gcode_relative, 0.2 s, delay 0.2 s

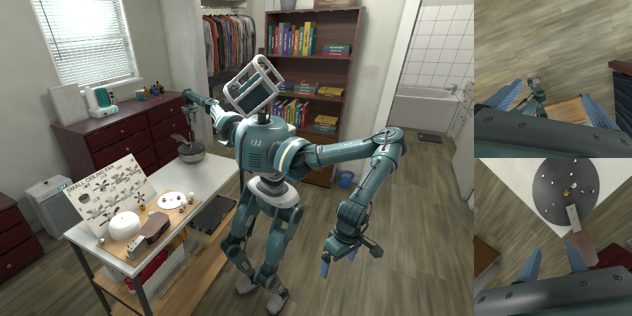R -56 -820 255, -1 0 -100, 99 -17 -1, 44. L 210 529 231, 1 -1 -100, 99 -16 1, 110. Base. Camera 750 738 906, -53 -69 -49, -78 63 -4

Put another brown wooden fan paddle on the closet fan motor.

M100 (base) 21.8 8.8 -3.6
